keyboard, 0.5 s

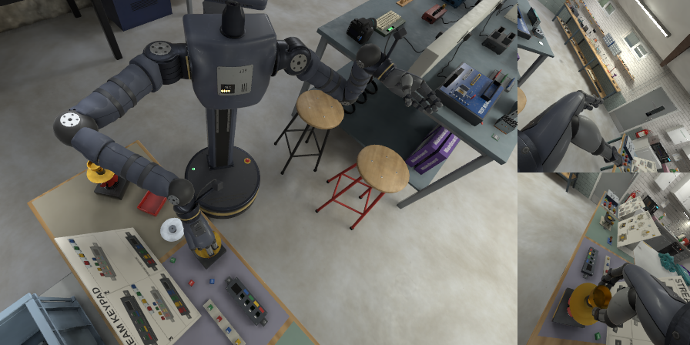R -50 827 185, 0 100 1, 53 1 -85, 38, tips 15 19 124, 24 72 125, 6 72 125, -10 42 57, -22 41 51. L 554 478 519, 17 3 -98, -98 -14 -17, 96, tips 15 12 123, 21 -106 124, 4 -106 125, -13 -107 122, -28 -104 102. Base. Camera 1847, 13 87 47, 99 -14 0

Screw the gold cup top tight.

R> a1 s1 e56 x15 thumb 0 1 -1 index 0 -1 -1 middle 0 -2 -1 ring 0 1 -1
